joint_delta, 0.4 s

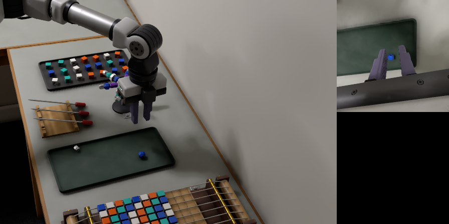R joints -35 92 93 94 88 87 -146, 770 -108 93, 0 1 -100, 100 -4 0, 23. Torso joints 644. Base. Camera 279 -969 930, 43 64 -64, 86 -50 7

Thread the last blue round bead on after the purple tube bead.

R551467533511533466562500 B500500500
